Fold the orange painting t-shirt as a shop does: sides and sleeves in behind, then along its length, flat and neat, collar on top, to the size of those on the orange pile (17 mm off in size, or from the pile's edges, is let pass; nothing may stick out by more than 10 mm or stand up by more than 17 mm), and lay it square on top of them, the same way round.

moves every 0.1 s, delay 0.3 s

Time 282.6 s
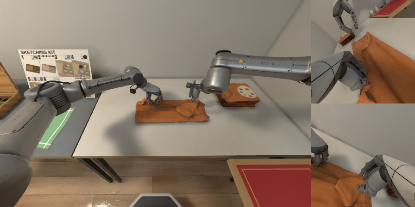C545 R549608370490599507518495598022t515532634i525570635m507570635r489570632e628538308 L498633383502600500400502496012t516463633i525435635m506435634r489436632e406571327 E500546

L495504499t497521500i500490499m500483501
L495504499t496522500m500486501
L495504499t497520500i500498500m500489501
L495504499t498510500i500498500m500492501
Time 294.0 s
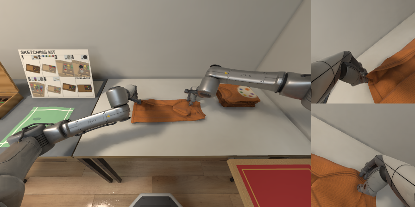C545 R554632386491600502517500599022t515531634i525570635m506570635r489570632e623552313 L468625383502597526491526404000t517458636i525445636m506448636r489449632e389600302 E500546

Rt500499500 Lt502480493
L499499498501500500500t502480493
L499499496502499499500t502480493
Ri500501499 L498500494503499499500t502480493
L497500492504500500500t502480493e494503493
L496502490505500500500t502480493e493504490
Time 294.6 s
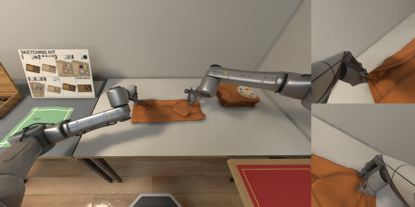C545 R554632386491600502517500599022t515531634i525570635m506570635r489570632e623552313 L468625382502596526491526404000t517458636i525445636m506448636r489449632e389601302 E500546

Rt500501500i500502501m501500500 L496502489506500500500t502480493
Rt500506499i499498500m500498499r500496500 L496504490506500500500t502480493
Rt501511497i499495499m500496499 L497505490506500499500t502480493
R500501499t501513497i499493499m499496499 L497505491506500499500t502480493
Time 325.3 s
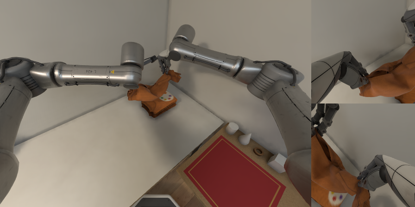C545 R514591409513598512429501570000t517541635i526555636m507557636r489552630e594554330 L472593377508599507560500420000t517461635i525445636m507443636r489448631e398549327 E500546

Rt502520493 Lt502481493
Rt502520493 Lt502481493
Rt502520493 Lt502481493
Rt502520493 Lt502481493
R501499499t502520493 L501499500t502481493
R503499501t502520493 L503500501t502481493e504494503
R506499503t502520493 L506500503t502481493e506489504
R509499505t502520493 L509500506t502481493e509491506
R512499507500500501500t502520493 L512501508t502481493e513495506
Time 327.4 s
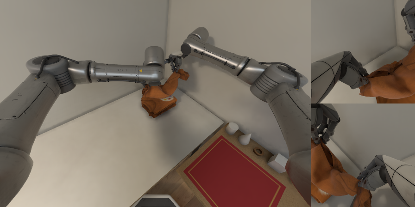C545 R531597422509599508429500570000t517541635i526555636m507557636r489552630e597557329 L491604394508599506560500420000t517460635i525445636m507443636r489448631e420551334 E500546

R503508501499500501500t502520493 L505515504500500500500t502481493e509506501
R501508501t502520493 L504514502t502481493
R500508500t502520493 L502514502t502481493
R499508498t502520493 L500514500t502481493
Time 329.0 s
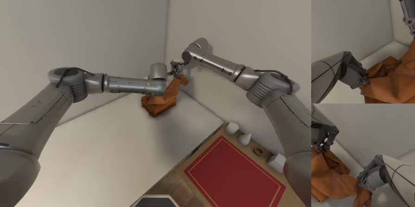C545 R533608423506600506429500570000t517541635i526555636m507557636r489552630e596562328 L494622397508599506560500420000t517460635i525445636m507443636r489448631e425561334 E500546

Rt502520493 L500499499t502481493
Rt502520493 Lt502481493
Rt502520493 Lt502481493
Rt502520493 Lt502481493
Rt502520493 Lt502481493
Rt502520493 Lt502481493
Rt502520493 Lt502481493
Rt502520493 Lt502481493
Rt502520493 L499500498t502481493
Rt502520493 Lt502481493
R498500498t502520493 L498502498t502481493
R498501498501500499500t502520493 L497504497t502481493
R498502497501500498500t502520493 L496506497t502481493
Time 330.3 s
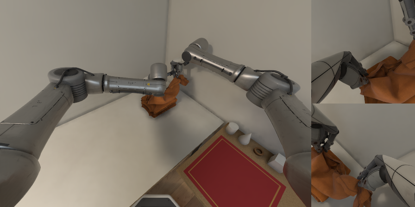C545 R533608423506600506429500570000t517541635i526555636m507557636r489552630e596562328 L494622397508599506560500420000t517460635i525445636m507443636r489448631e425561334 E500546

R498502497501500498500t502520493 L496507496t502481493
R497502497502500498500t502520493 L496507496t502481493
R497503497502500498500t502520493 L496507496t502481493
R498503497t502520493 L495508496t502481493
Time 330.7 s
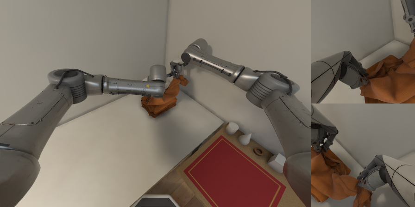C545 R533609422508599507429500570000t517541635i526555636m507557636r489552630e596563328 L493624397508600506560500420000t517460635i525445636m507443636r489448631e424563334 E500546

R498502497501500498500t502520493 L495508496500500499500t502481493e497502499
R497502497502500498500t502520493 L496507496t502481493e498502499
R497502498t502520493 L496505496t502481493
R499501498501500499500t502520493 L497504497t502481493
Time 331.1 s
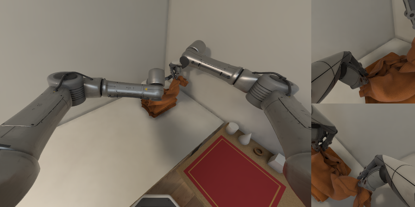C545 R532610422510599509429500570000t517541635i526555636m507557636r489552630e596564328 L492628395508599506560500420000t517460635i525445636m507443636r489448631e423565333 E500546

R499500498t502520493 L498503498t502481493
Rt502520493 Lt502481493
Rt502520493 Lt502481493
Rt502520493 Lt502481493
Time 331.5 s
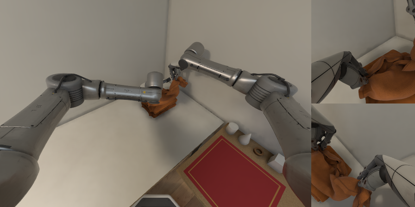C545 R531612422512599511429501570000t517541635i526555636m507557636r489552630e596565328 L490631394509599506560500420000t517460635i525445636m507443636r489448631e421566333 E500546

Rt502520493 Lt502481493
Rt502520493 Lt502481493
Rt502520493 Lt502481493
Rt502520493 Lt502481493
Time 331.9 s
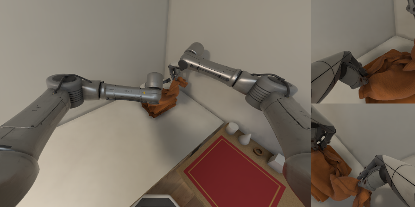C545 R531612422512599511429501570000t517541635i526555636m507557636r489552630e596565328 L490631394509599506560500420000t517460635i525445636m507443636r489448631e421566333 E500546

Rt502520493 Lt502481493
Rt502520493 Lt502481493
Rt502520493 L499498499t502481493
R500498499500500499500t502520493 L499497499t502481493
R500496499t502520493 L499494499t502481493
R499495498t502520493 L499490498t502481493
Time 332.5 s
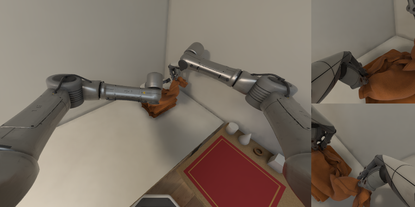C545 R531612422512599511429501570000t517541635i526555636m507557636r489552630e596565328 L490631394509599506560500420000t517460635i525445636m507443636r489448631e421566333 E500546

R499493498t502520493 L499485497t502481493
R499492498t502520493 L498482497t502481493
R499491498t502520493 L496480497t502481493
R499491498t502520493 L495479496t502481493
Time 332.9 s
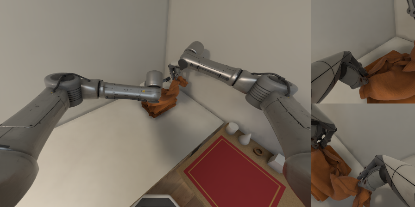C545 R531610422513599511429501570000t517541635i526555636m507557636r489552630e596564328 L490627394509599506560500420000t517460635i525445636m507443636r489448631e420564333 E500546

R499491498t502520493 L494479495t502481493e495487501
R498491498t502520493 L494481494t502481493
R498491497500501500500t502520493e497493503 L493481494t502481493
R497492496t502520493 L491482493500501501500t502481493
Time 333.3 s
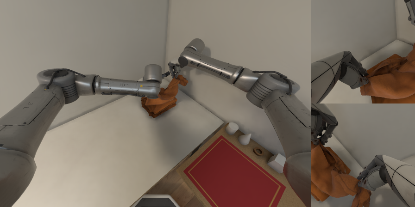C545 R531607421513599511429501570000t517541635i526555636m507557636r489552630e596562328 L488619392509599506560500420000t517460635i525445636m507443636r489448631e417559333 E500546

R496493496t502520493 L491483492t502481493
R496494496t502520493 L490484492500500500500t502481493
R496495496t502520493 L490486493t502481493
R497496497t502520493 L492489493t502481493
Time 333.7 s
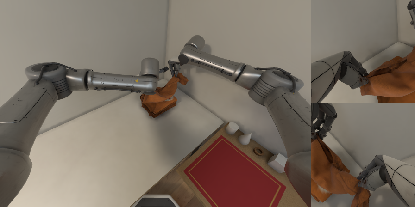C545 R530604420513599511429501571000t517541635i526555636m507557636r489552630e597560328 L485611390508599507559500419000t517460635i525445636m507443636r489448631e413555332 E500546

R497497497t502520493 L494493494t502481493
Rt502520493 L496495496t502481493
R499498498t502520493 L498497497t502481493
Rt502520493 L499498498t502481493
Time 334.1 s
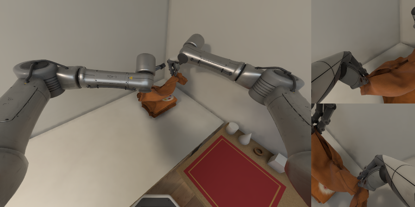C545 R529602420513599511429501571000t517541635i526555636m507557636r489552630e597559329 L481606387509599507559500420000t517460635i525445636m507443636r489448631e409553331 E500546

Rt502520493 Lt502481493
Rt502520493 Lt502481493
Rt502520493 Lt502481493
Rt502520493 Lt502481493
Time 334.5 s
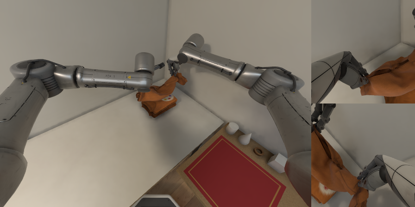C545 R528602419513599511429501571000t517541635i526555636m507557636r489552630e596559329 L481606387508599506559500420000t517460635i525445636m507443636r489448631e408552331 E500546

Rt502520493 Lt502481493
Rt502520493 Lt502481493 B499500503
Rt502520493 Lt502481493 B494501513
Rt502520493 Lt502481493 B486502527
Rt502520493 Lt502481493 B478503542
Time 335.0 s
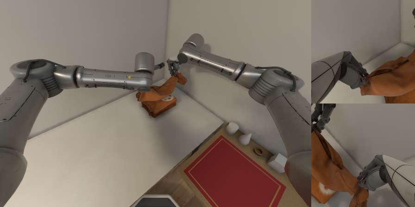C546 R528602419513599511429501571000t517541635i526555636m507557636r489552630e596559328 L481606387508599506559500420000t517460635i525445636m507443636r489448631e408552331 E500546

Rt502520493 Lt502481493 B472504554
Rt502520493 Lt502481493 B468504563
Rt502520493 Lt502481493 B465504568
Rt502520493 Lt502481493 B465503570
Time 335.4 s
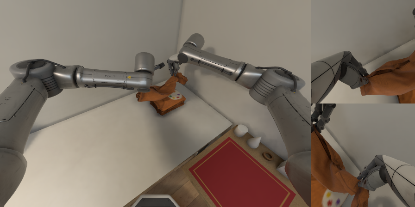C546 R528602419513599511429501571000t517541635i526555636m507557636r489552630e597559328 L481606386508599506559500420000t517460635i525445636m507443636r489448631e408552330 E500546

Rt502520493 Lt502481493 B466503569
Rt502520493 Lt502481493 B468504563
Rt502520493 Lt502481493 B473504554
Rt502520493 Lt502481493 B479503542
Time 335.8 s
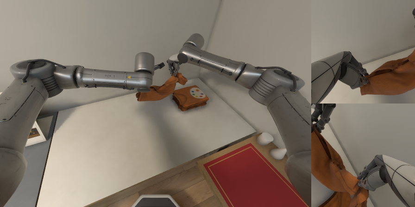C545 R528602419513599511429501571000t517541635i526555636m507557636r489552630e597559329 L481606387509599506559500420000t517460635i525445636m507443636r489448631e408552331 E500546

Rt502520493 Lt502481494 B486502528
Rt502520493 Lt502481494 B494501512
Rt502520493 Lt502481493
Rt502520493 Lt502481493
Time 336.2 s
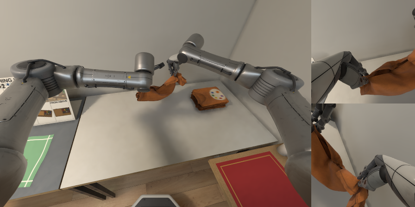C545 R529602420513598511429502571000t517541635i526555636m507557636r489552630e597559330 L481606388509599507559500419000t517460635i525445636m507443636r489448631e409553332 E500546

Rt502520493 Lt502482493
Rt502520493 Lt502482493
Rt502520493 Lt502482493
Rt502520493 Lt502481494
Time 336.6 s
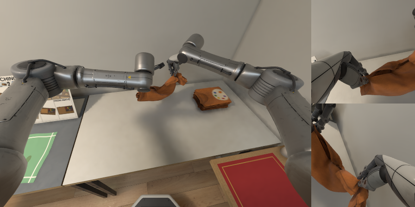C546 R528602419513599511429501571000t517541635i526555636m507557636r489552630e596559328 L481606387508599506559500420000t517460635i525445636m507443636r489448631e408552330 E500546

Rt502520493 Lt502481494
Rt502520493 Lt502481494
Rt502520493 Lt502482493
Rt502520493 Lt502482493
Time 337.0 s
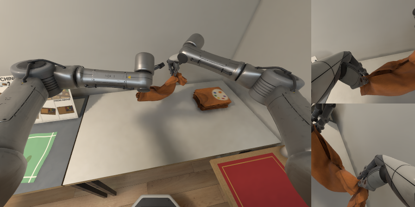C545 R528602419513599511429501571000t517541635i526555636m507557636r489552630e597559329 L481606387508599506559500420000t517460635i525445636m507443636r489448631e408552331 E500546

Rt502520493 Lt502482493
Rt502520493 Lt502482493
Rt502520493 Lt502481494
Rt502520493 Lt502481494
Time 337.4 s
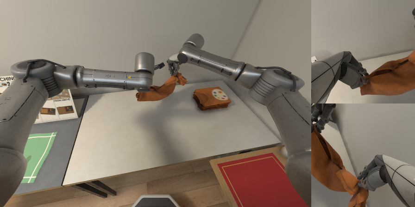C545 R528602419513599511429501571000t517541635i526555636m507557636r489552630e597559329 L481606387508599506559500420000t517460635i525445636m507443636r489448631e408552331 E500546

Rt502520493 Lt502481494
Rt502520493 Lt502482493
Rt502520493 Lt502482493
Rt502520493 Lt502482493
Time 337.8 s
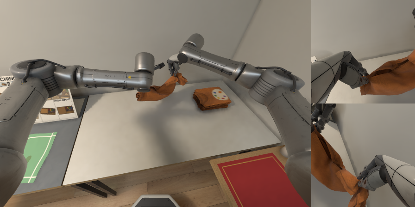C545 R528602419513599511429501571000t517541635i526555636m507557636r489552630e597559329 L481606387508599506559500420000t517460635i525445636m507443636r489448631e408552331 E500546

Rt502520493 Lt502482493
Rt502520493 Lt502481493
Rt502520493 Lt502481494
Rt502520493 Lt502481494
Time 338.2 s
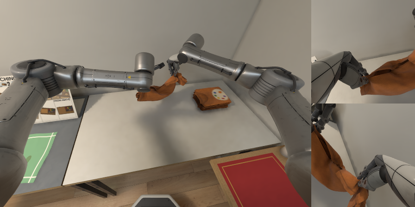C545 R528602419513599511429501571000t517541635i526555636m507557636r489552630e597559329 L481606387508599506559500420000t517460635i525445636m507443636r489448631e408552331 E500546

Rt502520493 Lt502481494
Rt502520493 Lt502482493
Rt502520493 Lt502482493
R500499498t502520493 Lt502482493
R501500497500501500500t502520493 L500500500500501500500t502482493
R502502495500502500500t502520493 L500502501500502500500t502481493
R503504492500503500500t502520493 L500503501500503500500t502481494
R505506489500504500500t502520493 L501505502500504500500t502481494
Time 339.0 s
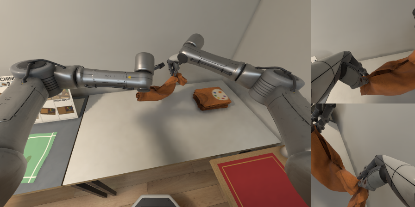C545 R528602419513599511430501571000t517541635i526555636m507557636r489552630e597559329 L481606387508599506559500419000t517460635i525445636m507443636r489448631e408552331 E500546

R506508486500505500500t502520493 L501507504500505500500t502481494
R507510484500506500500t502520493 L501509505501506500500t502482493
R507513482500507500500t502520493 L500511505501507500500t502482493
R506514483500508500500t502520493 L499513504500508499500t502482493
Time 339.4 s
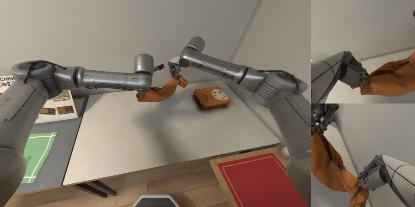C545 R531605415513599510434501575000t517541635i526555636m507557636r489552630e601562326 L481609389508600505554500416000t517460635i525445636m507443636r489448631e408554331 E500546

R504515484500509500500t502520493 L499514503500509499500t502482493
R502515486500509500500t502520493 L498514503500509500500t502481494
R501516486500508500500t502520493 L496515502500509500500t502481494
R500518486499508499500t502520493 L496515500501509499500t502481494
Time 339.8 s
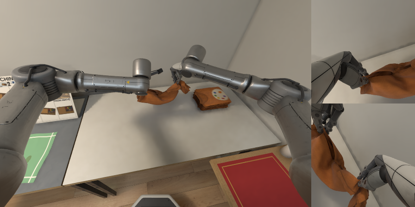C545 R533612408514599509444501583000t517541635i526555636m507557636r489552630e606567322 L481615391509599504543500410000t517460635i525445636m507444636r489448631e406557329 E500546

R498518487500509499500t502520493 L495514499501509499500t502482493e491507495
R496517489500509500500t502520493 L494515499500508500500t502482493e493505496
R496516490500509500500t502520493 L493514499500508500500t502482493e493505496
R496514493500508499500t502520493 L493512499500508499500t502482493
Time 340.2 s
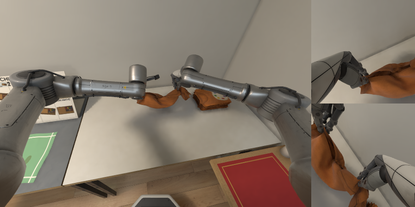C545 R534618403516599507454501589000t517541635i526555636m507557636r489552630e607572321 L480621392510599503532500405000t517460635i525445636m507443636r489448631e403559328 E500546

R494512495500506499500t502520493 L492510498500507499500t502482494
R493510496500505500500t502520493 L490509498500505499500t502482494
R493509496t502520493 L488508497t502482494
R492508496t502520493 L487507496t502482494
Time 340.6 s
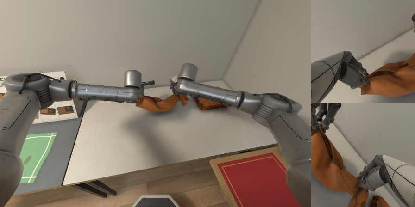C545 R532626400516599505465501594000t517541635i526555636m507557636r489552630e605578320 L477627392510599502520500402000t517460635i525445636m507444636r489448631e399561326 E500546

R492507496t502520493 L485506496t502482494
R492507496t502520493 L485505497t502482494
R492506497t502520493 L485505497t502482493
R493505497t502520493 L486505496t502482493
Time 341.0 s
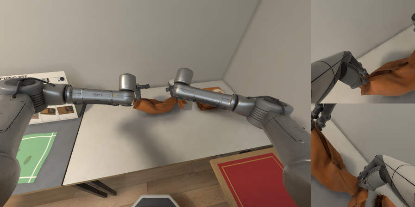C545 R528630399516599504469501595000t517541635i526555636m507557636r489552630e601582320 L471631391511599502517500402000t517460635i525445636m507444636r489448631e393564322 E500546

R493505497t502520493 L486504496t502482493e492499495
R493505498t502520493 L486503497t502482494
R494503498t502520493 L488502497t502482494
R496502498t502520493 L490502497t502482494
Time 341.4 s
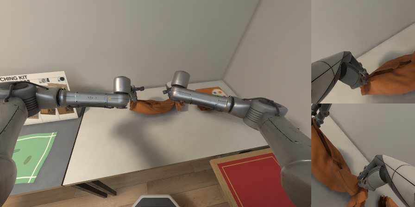C545 R525633398516599504468501595000t517541635i526555636m507557636r489552630e599585320 L465634390511599502517500402000t517460635i525445636m507444636r489448631e388564319 E500546

R497501499t502520493e496499502 L492501497t502482494
R497500499t502520493e497498502 L495500498t502482494
R498500499t502520493 L496500499t502482494
Rt502520493 Lt502482494
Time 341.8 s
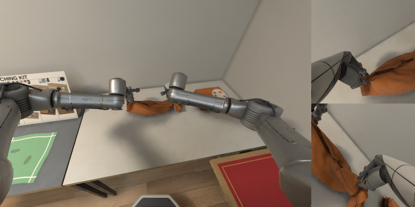C545 R523635397517599504468501595000t517541635i526555636m507557636r489552630e597585321 L460635389511599502517500402000t517460635i525445636m507444636r489448631e385564316 E500546

Rt502520493 Lt502482493
Rt502520493 Lt502482493
Rt502520493 Lt502482493
Rt502520493 Lt502482494
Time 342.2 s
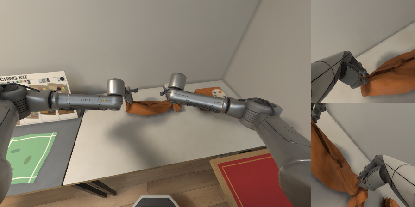C545 R522635397516599504468501595000t517541635i526555636m507557636r489552630e597585321 L459635389511599502517500402000t517460635i525445636m507444636r489448631e384564316 E500546

Rt502520493 Lt502482494
Rt502520493 Lt502482494
Rt502520493 Lt502482494
R500499498t502520493 L500499498t502482494
R499500498t502520493 L498499498t502482494
R498501499500500501500t502520493 L496500498t502482494
R497502499500500502500t502520493 L494501498t502482493
R495503498500500502500t502520493 L492502498t502482493
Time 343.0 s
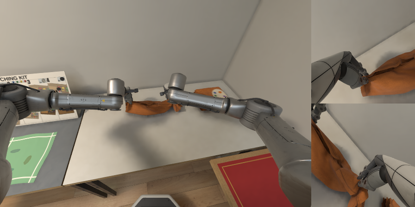C545 R522635397516599504468501595000t517541635i526555636m507557636r489552630e596585321 L459635389511599502517500402000t517460635i525445636m507444636r489448631e384564316 E500546

R494504497500500502500t502520493 L491502497500500501500t502482493
R494504498500500503500t502520493 L490503497t502482494
R494504498500500503500t502520493 L489503497t502482494
R494505498500500503500t502520493 L489502497t502482494
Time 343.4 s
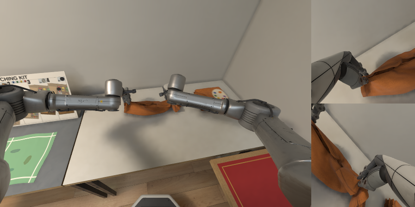C545 R520637397514599504468501595000t517541635i526555636m507557636r489552630e596587321 L456636388511599502517500402000t517460635i525445636m507444636r489448631e382564314 E500546

R494505498t502520493 L489502497t502482494
R494505498500500502500t502520493 L489503497t502482494e495498496
R494505497499500503500t502520493 L489503497t502482494
R494504497499500503500t502520493 L490502497t502482494
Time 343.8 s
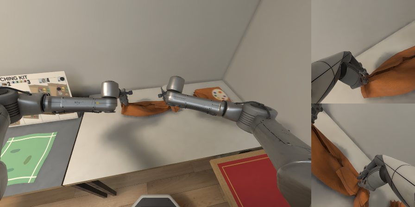C545 R517640397510599504468500595000t517541635i526555636m507557636r489552630e594589320 L450638387510599502517500402000t517460635i525445636m507444636r489448631e379564311 E500546

R495503498500500503500t502520493 L491502497t502482493
R497503499t502520493 L493501498t502482493
R498502499500500501500t502520493 L496500498t502482493
R499500499500500501500t502520493 L498500498t502482494
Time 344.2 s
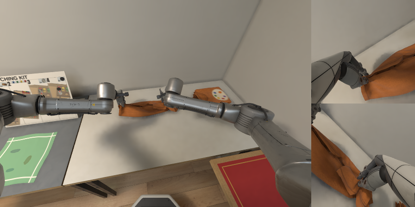C545 R514642396506600502468499595000t517541635i526555636m507557636r489552630e593592319 L446640387510599501517500402000t517460635i525445636m507444636r489448631e376564309 E500546

Rt502520493 Lt502482494
Rt502520493 Lt502482494
Rt502520493 Lt502482494
Rt502520493 Lt502482494
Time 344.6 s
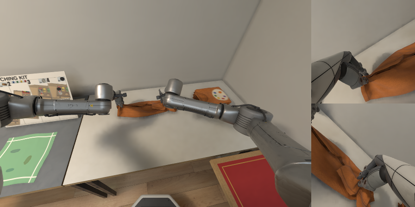C545 R513643396504600502468499595000t517541635i526555636m507557636r489552630e593592319 L444640386510599501517500402000t517460635i525445636m507444636r489448631e375564308 E500546

Rt502520493 Lt502482494
Rt502520493 Lt502482494
R501499498t502520493 Lt502482493
Rt502520493 Lt502482493
Rt502520493 Lt502482493
Rt502520493 Lt502482494
Rt502520493 Lt502482494
Rt502520493 Lt502482494
R500500499t502520493 L500499499t502482494
R499501499500500501500t502520493 L498499499t502482494
R498502499500500503500t502520493 L496500498t502482494
R496503498499500505500t502520493 L494501498501500500500t502482494
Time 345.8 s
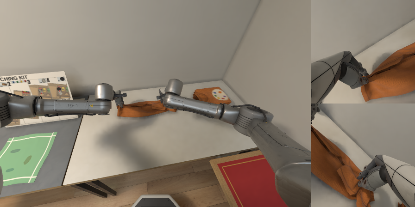C545 R513643396504600502468499595000t517541635i526555636m507557636r489552630e593592319 L444640386510599501517500402000t517460635i525445636m507444636r489448631e375564308 E500546

R495504498499500505500t502520493 L492501498t502482493
R494504498499500505500t502520493 L491501498t502482493
R494504498499500506500t502520493 L491502497t502482493
R494504498500500506500t502520493 L492502497t502482494
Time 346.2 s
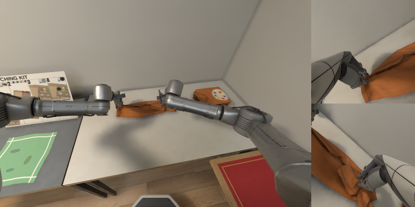C545 R511645395499600501468498595000t517541635i526555636m507557636r489552630e593594318 L442641386510599502517501402000t517460635i525445636m507444636r489448631e373564306 E500546

R495505498500500506500t502520493 L492501498t502482494
R495505498499500506500t502520493 L492501498t502482494
R495504498499501505500t502520493 L492502497t502482494
R496504498499501505500t502520493 L493501498t502482494
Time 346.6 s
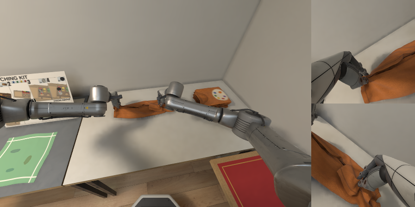C545 R508647395490600500468497595000t517541635i526555636m507557636r489552630e592597316 L438642385510599502517500402000t517460635i525445636m507444636r489448631e371564304 E500546

R497503498500500504500t502520493 L495500498t502482494
R498501499t502520493 L497500498t502482494
R499500499500500501500t502520493 Lt502482493
Rt502520493 Lt502482493
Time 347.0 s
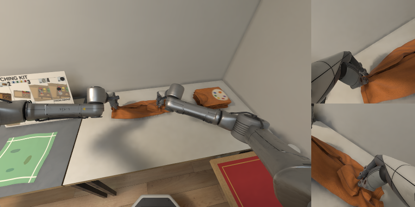C545 R506649395483599499469496595000t517541635i526555636m507557636r489552630e592600315 L434643385510599502517500402000t517460635i525445636m507444636r489448631e370564302 E500546

Rt502520493 Lt502482493
Rt502520493 Lt502482494
Rt502520493 Lt502482494
Rt502520493 Lt502482494
Rt502520493 Lt502482494
Rt502520493 Lt502482494
Rt502520493 Lt502482494
Rt502520493 L501498499t502482494
Rt502520493 Lt502482493e502497503
Rt502520493 Lt502482493
Rt502520493 Lt502482493
